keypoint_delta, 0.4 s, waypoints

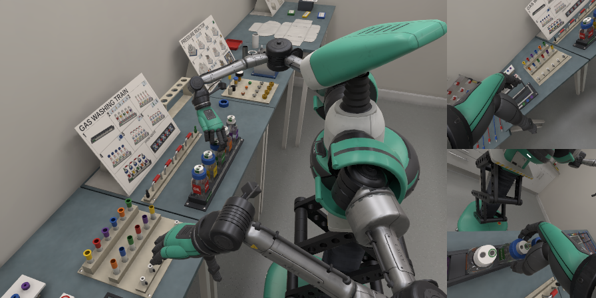R -40 780 1034, 0 100 -2, 53 -2 -85, 56, tips 15 11 124, 24 82 125, 6 82 125, -10 40 66, -21 39 60. L -74 609 415, 1 100 0, 86 -1 -50, 96, tips 15 12 123, 21 -106 124, 4 -106 125, -13 -107 122, -28 -104 102. Base. Camera 908, -1 62 79, 100 2 0

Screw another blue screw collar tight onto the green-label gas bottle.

R499499499475500461528500542t500500500i500500500m500500500r500500500l500500500 L500500500501501500500501499 B500500500
